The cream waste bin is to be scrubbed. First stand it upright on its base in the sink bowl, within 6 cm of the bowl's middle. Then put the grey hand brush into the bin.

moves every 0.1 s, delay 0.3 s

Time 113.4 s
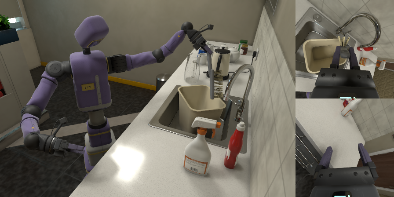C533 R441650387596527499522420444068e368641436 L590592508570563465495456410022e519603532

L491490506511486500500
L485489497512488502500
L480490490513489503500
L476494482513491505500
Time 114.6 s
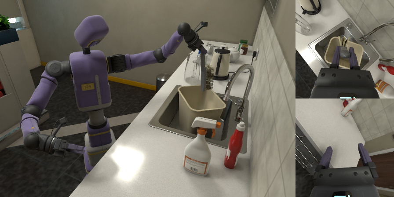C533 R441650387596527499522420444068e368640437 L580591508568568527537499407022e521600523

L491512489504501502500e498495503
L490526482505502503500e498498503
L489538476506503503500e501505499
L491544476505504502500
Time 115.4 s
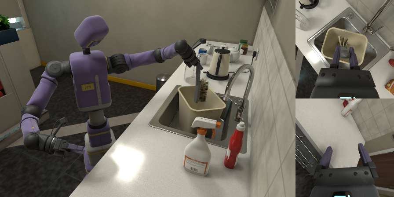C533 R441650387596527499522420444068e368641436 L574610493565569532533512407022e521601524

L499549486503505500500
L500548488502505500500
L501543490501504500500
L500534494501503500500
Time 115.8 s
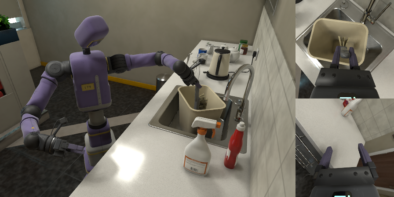C533 R441650387596527499522420444068e368641436 L574632484567568530525517405022e521605523

Re503499498 L499525497501503500500e501506489
L499518499
L500515501501501500500
L500513501
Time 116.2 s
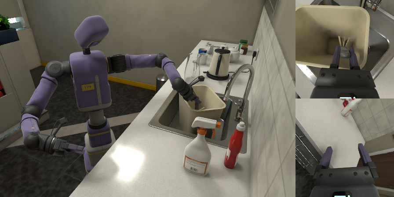C533 R441650387596527499522420444068e368641436 L575652480569567527520518404022e522606519

L499510502
hold
hold
hold
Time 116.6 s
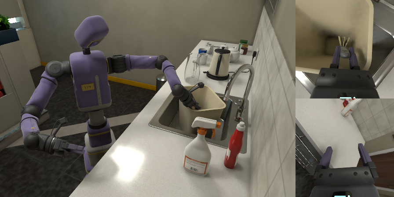C533 R441650387596527499522420444068e367640436 L575659479570567526518518403022e522608517

L499499501500500499520
hold
hold
hold
hold
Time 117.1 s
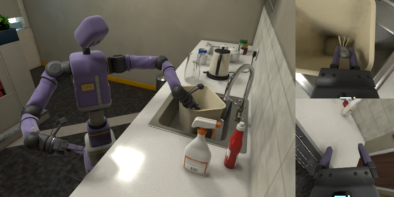C533 R441650387596527499522420444068e368640436 L575661479570567526518518403022e522608516

hold
L496497500
L489488497
L482480495
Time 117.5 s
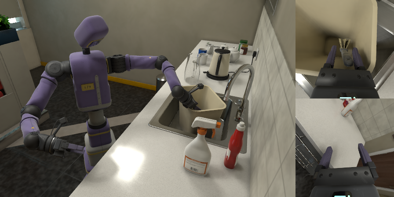C533 R441650387596527499522420444068e368640436 L575661480570567526518518403042e522608516

L479476497
L482479498
L490489500
Re503499498 L497497501e500504497
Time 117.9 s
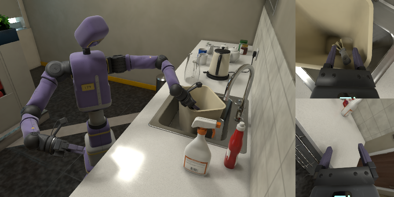C533 R442650387596527499522420444068e368640436 L571656478570566526518518403042e522608518

Le500507497
hold
Re503499498 Le500506497
hold
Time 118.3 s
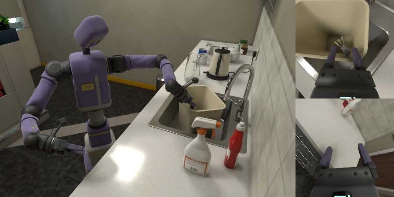C533 R441650387596527499522420444068e368640436 L567651477570566526518518403042e522608519

Re503498499 Le500507497
hold
Le499507497
Le499509497
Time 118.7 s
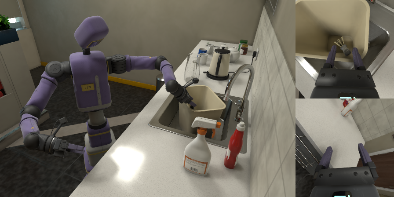C533 R441650387596527499522420444068e367640436 L567651477570566526518519403042e522610520

Le499511496
hold
L499499501500500500500e499511496
Le498516497
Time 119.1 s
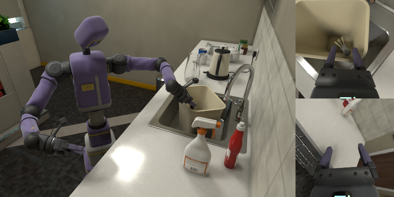C533 R441650387596527499522420444068e367640436 L567651477570566526518519403042e522613520

Le498516496
L498499501500500500526e497518497
L491490504e497514501
L482478507
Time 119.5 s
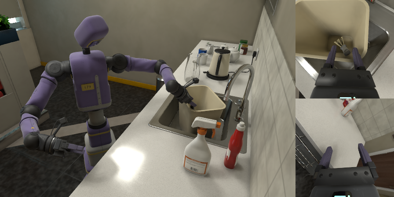C533 R441650387596527499522420444068e367640436 L567651477570567526518519403042e521617520

L476468511
L474463517
L474463520
L476465519
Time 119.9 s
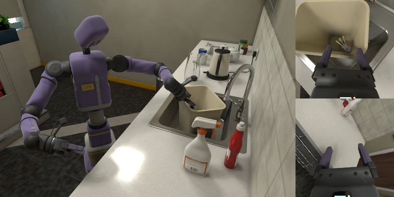C533 R442650387596527499522420444068e367640436 L564647478570567526518519403068e520620521

L480472517e490456512
L485481514e490469509
L491489509e494484504
hold
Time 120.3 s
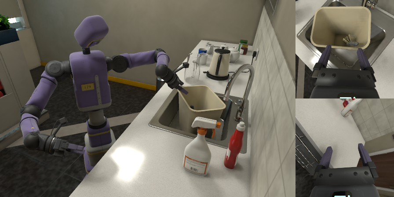C533 R441650387596526499522420444068e367640436 L554633483570566526517519403068e519600529

hold
hold
hold
hold
